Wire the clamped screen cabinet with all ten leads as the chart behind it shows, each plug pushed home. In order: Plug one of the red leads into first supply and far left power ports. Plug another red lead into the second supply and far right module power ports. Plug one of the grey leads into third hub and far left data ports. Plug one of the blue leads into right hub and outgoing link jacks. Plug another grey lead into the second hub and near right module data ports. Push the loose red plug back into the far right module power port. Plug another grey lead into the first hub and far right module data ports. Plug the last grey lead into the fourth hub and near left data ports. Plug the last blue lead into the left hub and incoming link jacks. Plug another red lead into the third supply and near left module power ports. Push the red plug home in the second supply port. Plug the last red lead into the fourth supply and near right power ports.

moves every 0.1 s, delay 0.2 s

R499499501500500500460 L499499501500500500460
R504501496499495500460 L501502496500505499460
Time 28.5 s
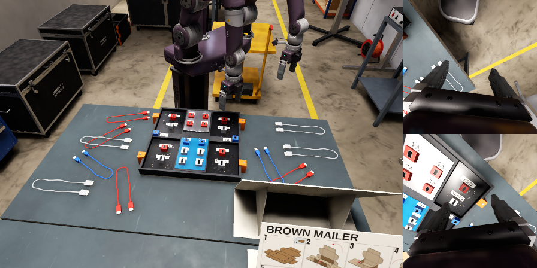C544 R534676479500600500573500568094e521550490 L606663522500600500573500568094e582546551

R510503489498486500460 L505506488501512499460
R517505482496477500469 L508510480502519498479
R522507476495471501500 L510513474503525497500
R525508472494467502500 L511515471503528497500
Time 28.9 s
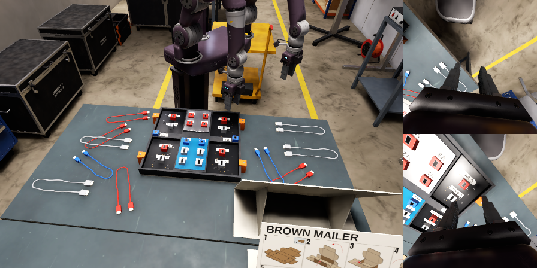C544 R538677474500600497559502581033e523552489 L608665518501600502583498555033e584549547

R525507471492466503500 L511515470503529496500
R523505471491466503500 L510514471503528496500
R523504471490467504500 L509514472503527495500
R523504470490467505500 L509514472503527495500
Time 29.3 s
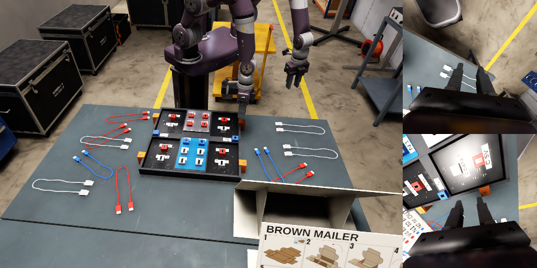C544 R549681462500599488513512598033e529558486 L613672505507600506598492516033e586557536

R523504470489467506500 L509513471504527495500
R520502473489471506500 L508511475504523495500
R516501477490477506500 L506509480503518496500
R510500486493485504500 L503505487501512497500
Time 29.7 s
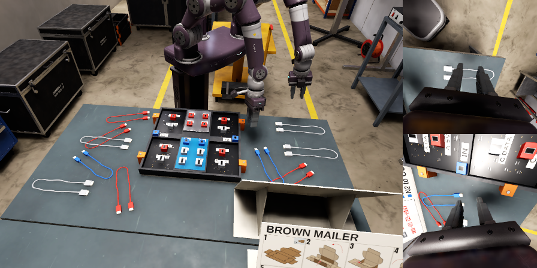C544 R558683450500596474466525591033e533565484 L616678493516598508596486478033e586566527

hold
hold
hold
hold
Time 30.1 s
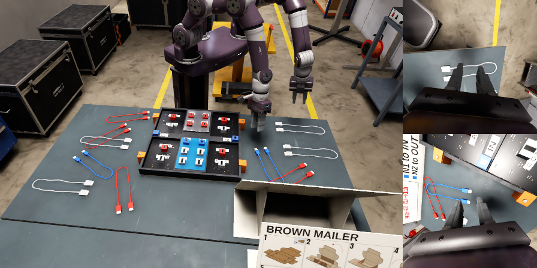C544 R561683446501595468453528584033e534567484 L617680490519598507593484467033e586569525

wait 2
R499498501
hold
R499499501
hold
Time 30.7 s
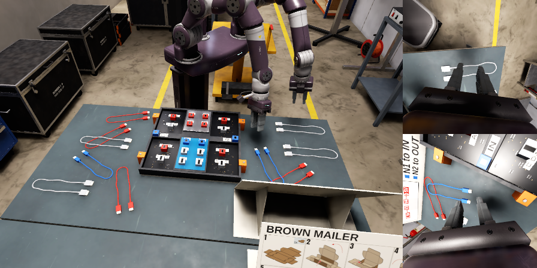C544 R561683446501595468453529584033e534567484 L617680490519598507593484468033e586569525

hold
B500500499
B500496494
B501491484
B502485472
B502478462
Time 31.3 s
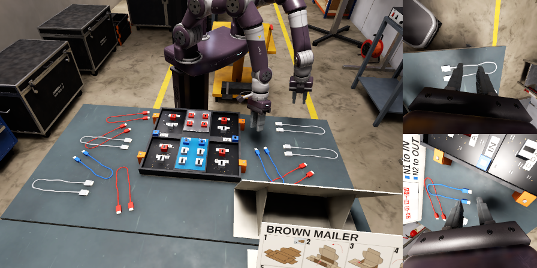C544 R559683445500595468454529584033e531567483 L616680488519598506593484467033e584569522

B502472452
L497498500 B502468443
B502464436
B502461430
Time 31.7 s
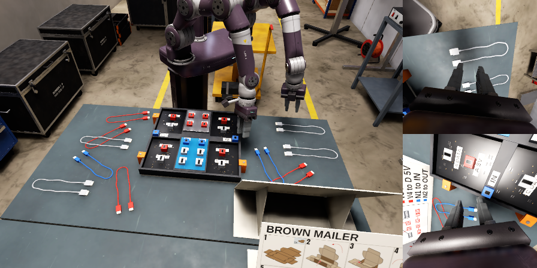C544 R537683432496595468465529589033e512567472 L599680468520598504588484455033e569569505

B503458425
B503456421
B502454420
B502455421
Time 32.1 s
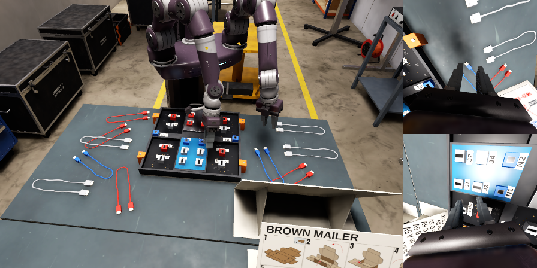C544 R497683418490595470485529595033e479567462 L564680439520598500576484438033e542569481

B502456421
B502458425
B502460430
B502464436
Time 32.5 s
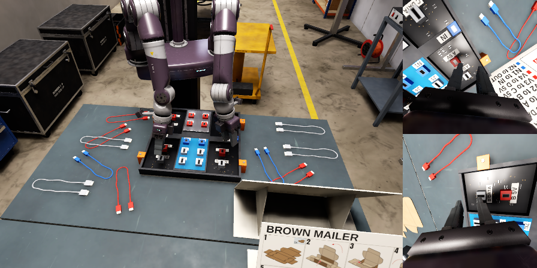C544 R448683412483595473508528596033e443567459 L519680417520598495560484421033e509568463

B502469445
B502474453
B502479463
B502485473
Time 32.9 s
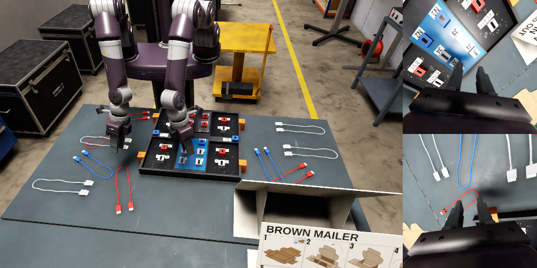C544 R411683415479595476525528593033e417567462 L482680408519598492545484412033e482569455

B501491484
hold
hold
hold
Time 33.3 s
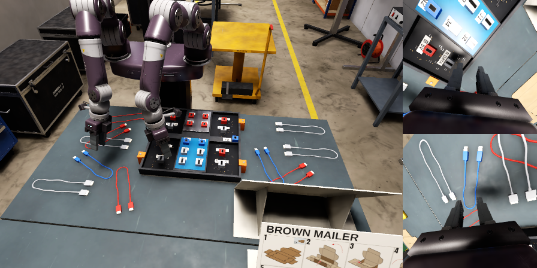C544 R398683418477595478531528591033e409567464 L468680406518598490538484409033e473569453

hold
hold
R497503495500492504500 L496502496500506498500
R494508487501484508500 L493506490500512496500
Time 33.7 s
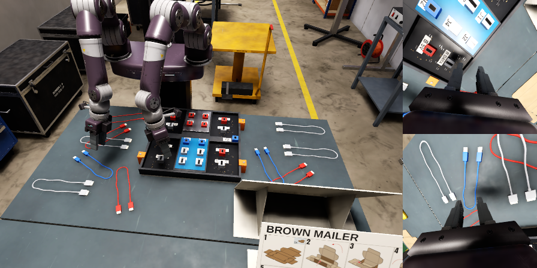C544 R398683418477595478531529591033e409567464 L469680406518598490538484409033e474569453

R492512481501477513500 L489509484499517494500
R490513476501473516500 L487511481499520493500
R489512475501471518500 L485511480498522492500
R489512475501470519500 L485511480498522491500
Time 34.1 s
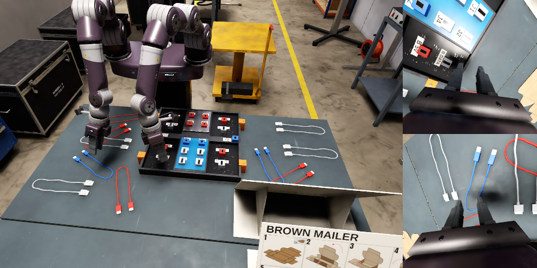C544 R396687412471592473502529596033e410574461 L465683401522597486519482403033e469575451

R489511476500471520500 L485511480498523491500
R489510475499471521500 L484511479497523491500
R488508475499472521500 L483511479496524490500
R487507476498472521500 L482511479496526489500
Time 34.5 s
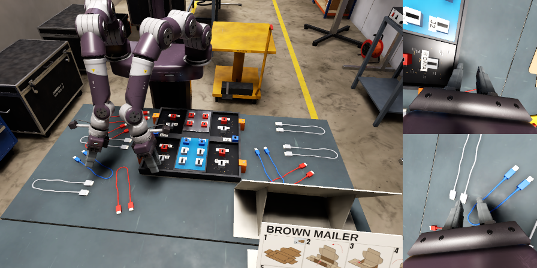C544 R391693401461583460455521587033e410585458 L459688392528593476484480403033e463585449

R485506476497473522500 L479512478495528487500
R484504477496474521500 L478512477494530486500
R483503478496477519500 L477512478494531486500
R483502480496479517500 L476512479493531486500
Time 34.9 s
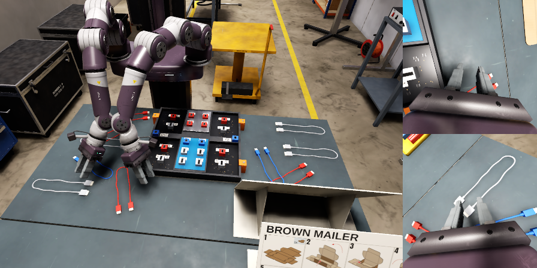C544 R385697390457569441421503561033e407596457 L450694382532586460445482418033e457597449

R484499480495482514500 L475511482493531486500
R485498482495484511500 L474510486493530485500
R488497486496488507500 L478507491494524488500
R493497492497492504500 L485505496496516493500
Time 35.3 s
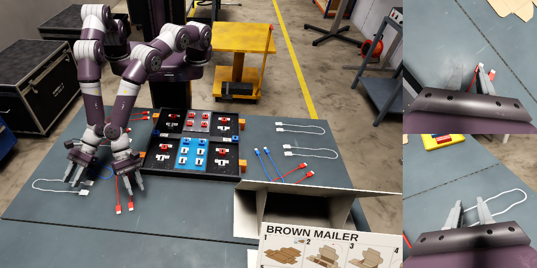C544 R377698381463556426408486536033e400604456 L440700374526576440412493452033e452608450

R498497496498496502500 L492501499498508497500
L498500501499503499500
hold
hold
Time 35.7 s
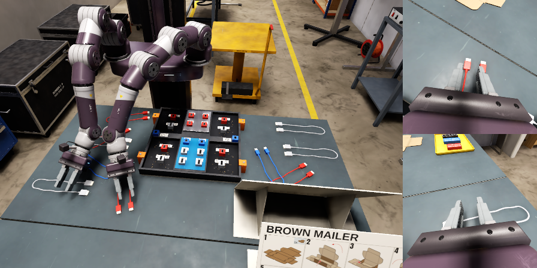C544 R375698378468552421405482527033e397606457 L434702372521571433404500471033e451611451

hold
L502499500
L503500498500501500500
L504501497500502500500
L505501497500502500500
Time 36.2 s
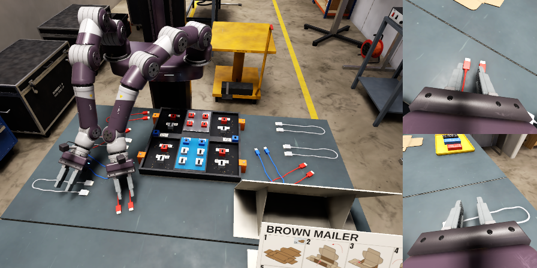C544 R375698378468552421405482527033e397606457 L434702371520571432404500471033e451611451

L505501497500502500500
L505500497499502501500
L505501498499502501500
L505501498500502500500
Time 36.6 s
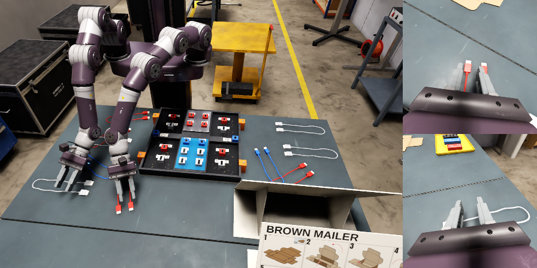C544 R375698378468552421405482527033e397606457 L436703370518571432403500475033e453612450

L504502498500502500500
L502503499
L501504501
L500504501
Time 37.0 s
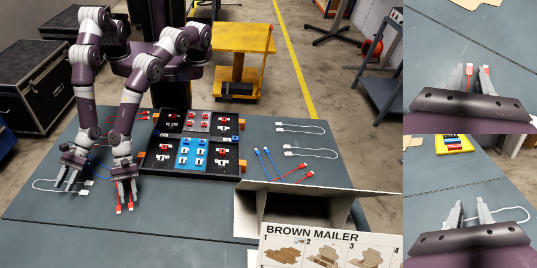C544 R375698378468552421405482527033e397606457 L437704368516571431403500477033e454613449

L500504501
L501503501
L501503501
L501503501
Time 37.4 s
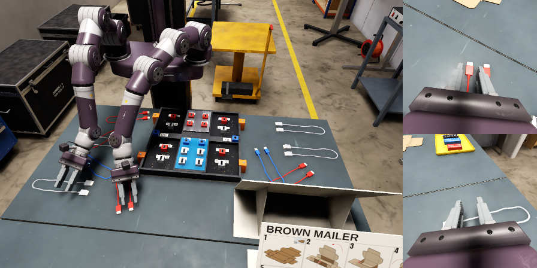C544 R375698378468552421405482527033e397606457 L437706368516571431403500477033e454615449

L501503501
L501503501
L501503501
L501499501
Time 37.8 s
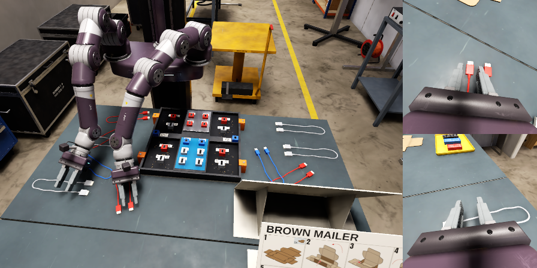C544 R375698378468552421405482527033e397606457 L437708368516571431403500477033e454617449

hold
hold
hold
hold
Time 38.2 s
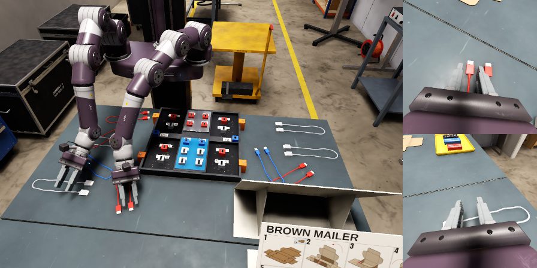C544 R375698378468552421405482527033e397606457 L437708368516571431403500477033e454617449

hold
L501499501500500500467
hold
hold
hold
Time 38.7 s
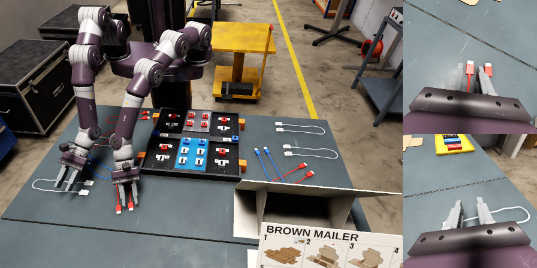C544 R375698378468552421405482527033e397606457 L437708368516571431403500477017e454617449

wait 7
L501498502
hold
hold
hold
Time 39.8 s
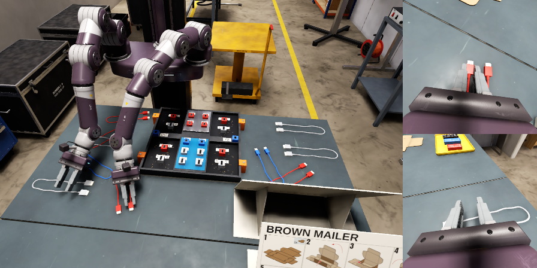C544 R375698378468552421405482527033e397606457 L437708368516571431403500477017e454616449

L501493501
R503499500500500500511 L503486501
R516501497500498499500 L512484502500499500500
R531503492501496497500 L523486503501497499500
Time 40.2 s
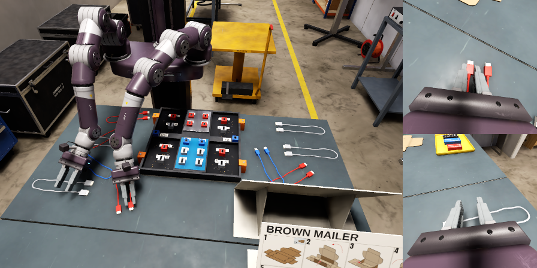C544 R375698378468552421405482527033e397606456 L437706368516571431403500477017e454614449

R546504488501494495500 L535484504501496499500
R557504486501493494500 L542480505501496499500
R562504488501492494500 L545478507501495499500
R563503489501492494500 L545477509500494499500
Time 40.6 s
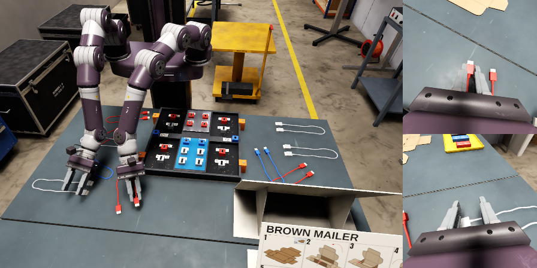C544 R389700373475554420403487521044e405608455 L448700369519571432403501474017e460603448

R563502490500492493500 L545477511500495499500
R560501492500493493500 L542478511500495500500
R547499495500494495500 L532482509500496500500
R532498497500495497500 L521488507500497500500
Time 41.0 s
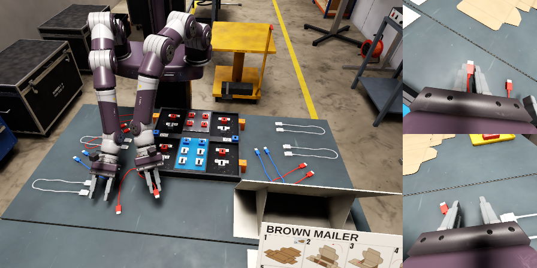C544 R416701368489557418401496510044e417611455 L466690373523571434405501468017e469590449

R516499500500497498500 L511494504
hold
hold
hold
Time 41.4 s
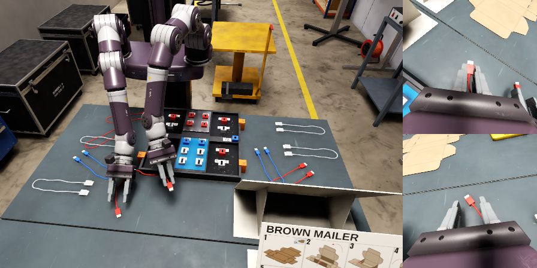C544 R427702367495557418400500505044e420612455 L474686375525571435407500464017e473586450

hold
hold
hold
L499498501
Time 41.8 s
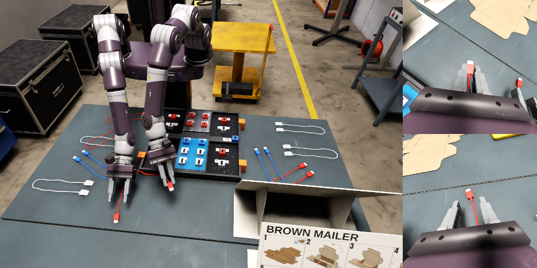C544 R427701367496557418400500505044e420612455 L474686375525571435407501464017e473586450

R500498501
hold
L500499501
hold
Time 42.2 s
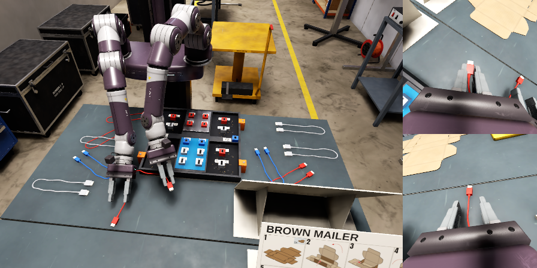C544 R427701367496557418400500505044e420612455 L474686375525571435407501464017e472586450

hold
R498499495500502500500 L503499500
R497499489500505501500 L507499498
R497500484500507501500 L510499497500501501500
R498501483501508501500 L512498496
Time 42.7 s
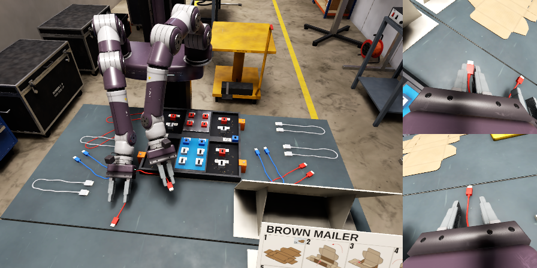C544 R427701365494557418400500507044e421613454 L475686375525571435407501464017e473586450

R498501484501508500500 L513498496501501501500
R499500485500508499500 L512498497501501501500
R501498489500506499500 L506499499500502500500
R503497494500504499500 L501499501500502500500
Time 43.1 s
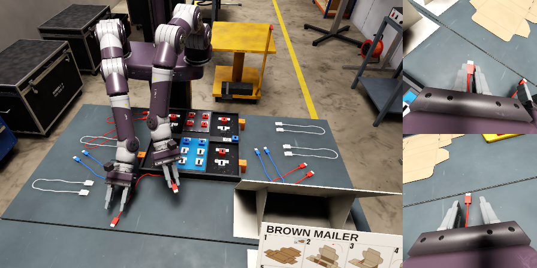C544 R426702358484558420402499518044e423619450 L480686373523572435406500466017e478586449

R503497498 L498499502
hold
hold
L500499501
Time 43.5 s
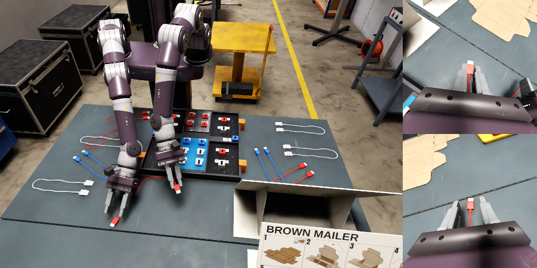C544 R427702355481558421403500523044e425620449 L480686373522573435405499468017e478586449

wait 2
R499499500
R499500498499501500500
R498501497499502500500
R499502497
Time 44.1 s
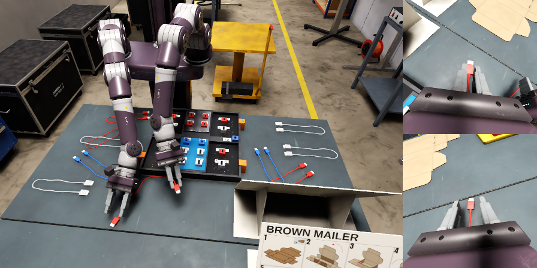C544 R427702354481558421403500523044e425621449 L480686373522573435405499468017e478586449

R499501496500502500500
R498502497500502500500
R499502499
R499503500
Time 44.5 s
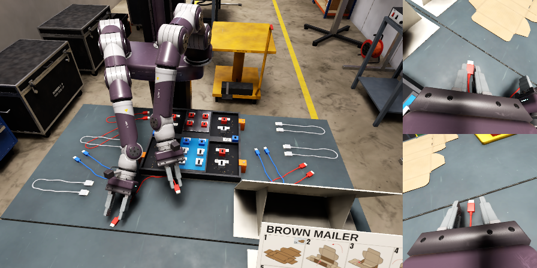C544 R427703352479558421404500526044e425625449 L480686373522573435405499468017e478586449

R500504501499500500500
R500504502
R500504502
R500503501
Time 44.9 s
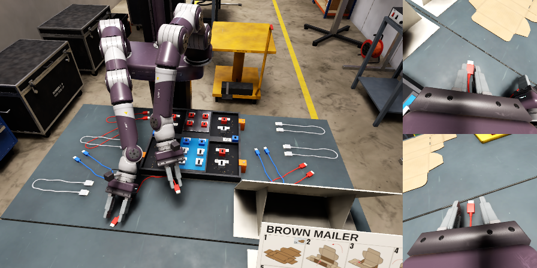C544 R427705351478557421404500527044e425628449 L480686373522573435405499468017e478586449

R499503502
R499503502
R499502502
R500502502
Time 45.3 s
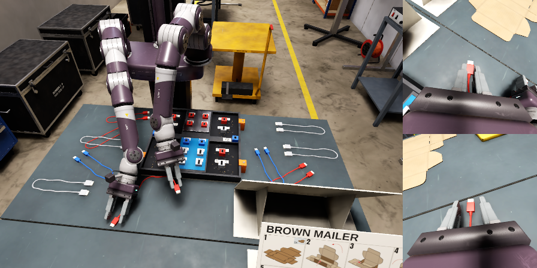C544 R427707351478557421404500527044e424631450 L480686373522573435405499468017e478586449

R500503502
R499499502
hold
hold
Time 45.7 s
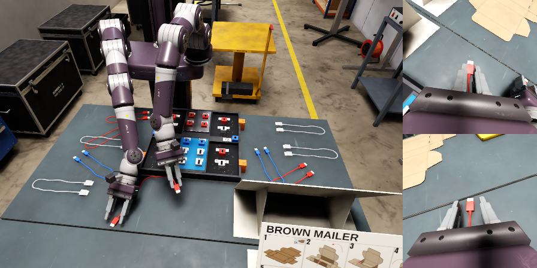C544 R427707351478556420404500527044e424632450 L480686373522572435405499468017e478586449

hold
hold
hold
R500499501500500500460
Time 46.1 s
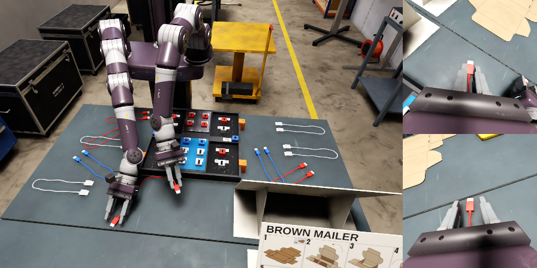C544 R427707351478557421404500527044e424631450 L480686373522573435405499468017e478586449

R500499501500500500460
R500498501500500500460
R499499501500500500491
R499498501500500500491
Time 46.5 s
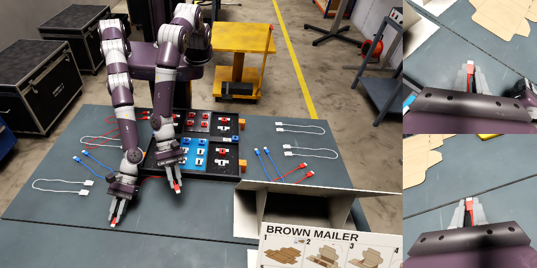C544 R427707351478557421404500527017e425631450 L480686373522573435405499468017e478586449

R499498502500500500492
hold
hold
hold
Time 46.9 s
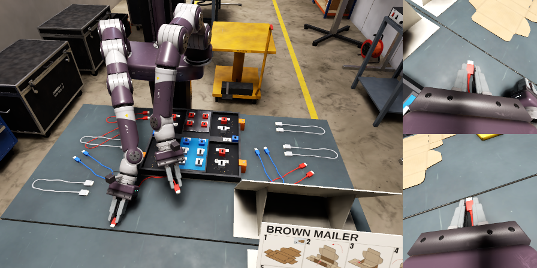C544 R427707351478557421404500527017e425631450 L480686373522573435405499468017e478586449

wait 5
R500491503
R499482503500501500500 L502497501
R497474502500504498500 L511489498500500502500
R497468503499508497500 L521480495499500504500
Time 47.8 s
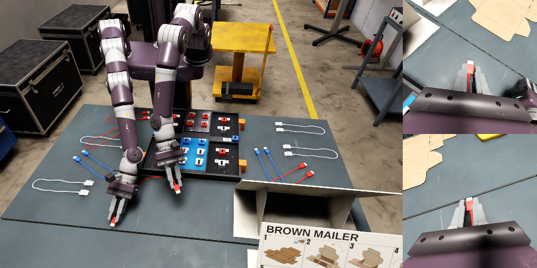C544 R427704351478557421404500527017e425626449 L480686372522573435405499468017e478585449

R501454504499511495500 L527470495499501505500
R506444506499513494500 L526465497500502505500
R513440511499513494500 L520464500501504505500
R518445518500512493500 L513467505502506504500
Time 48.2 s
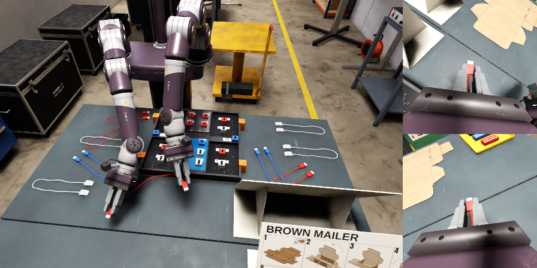C544 R427686352471557423409507540017e428609449 L490674370516573434405492469017e487577452

R522452528503513492500 L511472514505508503500
R524462540507513491500 L512477522507508503500
R526474550511513490500 L514483530510508504500
R527482557514513488500 L515487537512507504500
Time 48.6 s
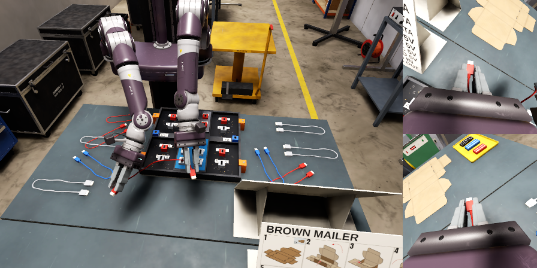C544 R437666363465563431418515556017e434588454 L496662375505578437403489478017e495565459

R528487558516511487500 L514490539512505503500
R529487558517510485500 L514491541513503503500
R532488559518510482500 L515494545515501505500
R534488558518509480500 L515497549517497506500
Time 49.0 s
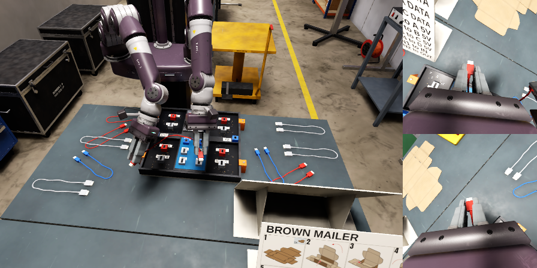C544 R449659386468581451432517571017e438572464 L502656390496587451402486484017e501553464

R536491556517508479500 L514500550519490509500
R536494553517507478500 L512503550521484511500
R534497546515507478500 L508503545522479513500
R533498539513507479500 L505502538521477514500
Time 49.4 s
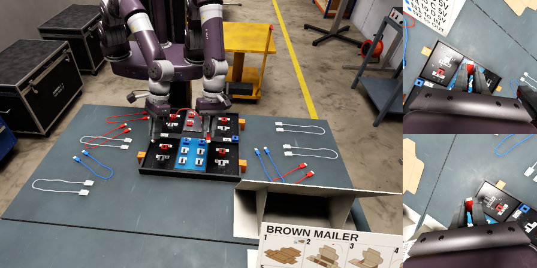C544 R464656409490596474446516583017e438560472 L508656411488596474408480467017e506546469

R533498536512506480500 L503502532521476514500
R534496534511506479500 L503500526521476513500
R537494533510508478500 L506497517519478513500
R539493532509509477500 L509495509516480512500
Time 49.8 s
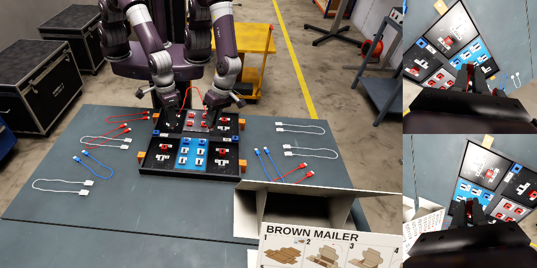C544 R478655425516598490460516590017e436556476 L511656424474596497430479432017e512546469

R540493530508508477500 L512493500512482511500
R538495528507508479500 L514494493509485511500
R534503527506510481500 L514503490508487511500
R528515528506511485500 L514515491508488511500
